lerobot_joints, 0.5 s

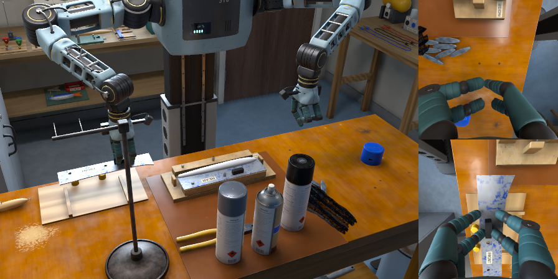R joints 53 89 -77 124 75 -70 38, 343 -361 92, 0 -1 -100, 100 0 0, 23, tips 19 -19 131, 19 19 131, -19 12 130, -19 -11 129. L joints 107 51 -126 119 -91 66 -115, 400 197 130, 0 0 -100, -100 0 0, 0, tips 1 0 132, 19 -13 106, -19 -13 105, -19 13 106. Torso joints 849. Base. Camera 1375 -523 824, -77 32 -55, 37 93 2
{"right_j1.pos": 52.7, "right_j2.pos": 89.3, "right_j3.pos": -77.3, "right_j4.pos": 124.3, "right_j5.pos": 74.5, "right_j6.pos": -70.2, "right_j7.pos": 37.6, "right_grip.pos": 20, "right_thumb_x.pos": 18.6, "right_thumb_y.pos": -19.5, "right_thumb_z.pos": 131.3, "right_index_x.pos": 18.6, "right_index_y.pos": 19.4, "right_index_z.pos": 131.3, "right_middle_x.pos": -18.6, "right_middle_y.pos": 11.8, "right_middle_z.pos": 129.6, "right_ring_x.pos": -18.6, "right_ring_y.pos": -11.4, "right_ring_z.pos": 129.2, "left_j1.pos": 107.4, "left_j2.pos": 51.3, "left_j3.pos": -125.9, "left_j4.pos": 119.4, "left_j5.pos": -91.3, "left_j6.pos": 65.5, "left_j7.pos": -114.9, "left_grip.pos": 0, "left_thumb_x.pos": 1.1, "left_thumb_y.pos": -0.2, "left_thumb_z.pos": 132.3, "left_index_x.pos": 18.6, "left_index_y.pos": -13.0, "left_index_z.pos": 105.8, "left_middle_x.pos": -18.6, "left_middle_y.pos": -12.8, "left_middle_z.pos": 105.5, "left_ring_x.pos": -18.6, "left_ring_y.pos": 12.5, "left_ring_z.pos": 105.6, "t1.pos": 848.9, "forward.pos": 0.0, "left.pos": 0.0, "turn_left.pos": 0.0}

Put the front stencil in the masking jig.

{"right_j1.pos": 59.7, "right_j2.pos": 66.5, "right_j3.pos": -82.9, "right_j4.pos": 128.3, "right_j5.pos": 65.8, "right_j6.pos": -81.3, "right_j7.pos": 62.9, "right_grip.pos": 20, "right_thumb_x.pos": 18.6, "right_thumb_y.pos": -19.4, "right_thumb_z.pos": 131.3, "right_index_x.pos": 18.6, "right_index_y.pos": 19.4, "right_index_z.pos": 131.4, "right_middle_x.pos": -18.6, "right_middle_y.pos": -0.9, "right_middle_z.pos": 123.6, "right_ring_x.pos": -18.6, "right_ring_y.pos": 1.0, "right_ring_z.pos": 123.4, "left_j1.pos": 107.4, "left_j2.pos": 51.4, "left_j3.pos": -126.0, "left_j4.pos": 119.5, "left_j5.pos": -91.4, "left_j6.pos": 65.5, "left_j7.pos": -114.8, "left_grip.pos": 0, "left_thumb_x.pos": 0.9, "left_thumb_y.pos": -0.7, "left_thumb_z.pos": 132.1, "left_index_x.pos": 18.6, "left_index_y.pos": -12.8, "left_index_z.pos": 105.6, "left_middle_x.pos": -18.6, "left_middle_y.pos": -12.8, "left_middle_z.pos": 106.1, "left_ring_x.pos": -18.6, "left_ring_y.pos": 12.5, "left_ring_z.pos": 105.9, "t1.pos": 849.0, "forward.pos": -0.1, "left.pos": -0.2, "turn_left.pos": 0.0}
